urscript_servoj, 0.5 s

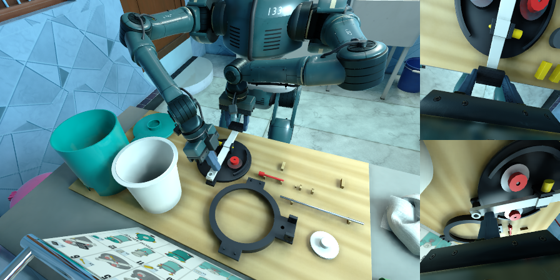R joints 100 16 -120 81 -60 46 142, 506 12 64, 1 38 -92, -100 1 0, 0. L joints 93 16 -105 119 -94 76 101, 308 7 65, 0 0 -100, -2 -100 0, 53. Torso joints 360. Base. Camera 874 213 583, -62 -36 -70, -42 90 -9
servoj([1.7460, 0.2712, -2.0937, 1.4175, -1.0477, 0.8074, 2.4754]) # right
rq_move(255) # right
servoj([1.6241, 0.2798, -1.8317, 2.0693, -1.6411, 1.3271, 1.7672]) # left
rq_move(132) # left
set_torso([0.360])
set_base([0.000, 0.000, 0.0000])

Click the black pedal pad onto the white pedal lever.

servoj([1.7416, 0.2677, -2.0984, 1.4127, -1.0505, 0.8082, 2.4756]) # right
rq_move(254) # right
servoj([1.6213, 0.2777, -1.8370, 2.0696, -1.6549, 1.3249, 1.7811]) # left
rq_move(97) # left
